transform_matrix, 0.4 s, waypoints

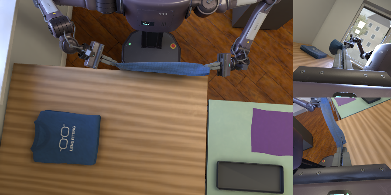R 348 -182 1092, 13 79 -59, 95 -27 -14, 3. L 335 266 1057, 26 -90 35, -90 -10 42, 3. Base. Camera 644 -22 2074, -14 0 -99, -5 100 1
right matrix: 0.273 0.953 0.132 0.348 0.547 -0.267 0.793 -0.182 0.791 -0.145 -0.594 1.092; gripper: 0.003
left matrix: 0.342 -0.902 0.263 0.335 0.423 -0.102 -0.900 0.266 0.839 0.419 0.347 1.057; gripper: 0.003
base: 0.000 0.000 0.000

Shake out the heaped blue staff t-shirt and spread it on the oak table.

right matrix: 0.359 0.914 0.192 0.388 0.514 -0.365 0.776 -0.183 0.779 -0.180 -0.600 1.046; gripper: 0.000
left matrix: 0.454 -0.812 0.366 0.369 0.356 -0.211 -0.911 0.266 0.817 0.543 0.193 1.015; gripper: 0.004
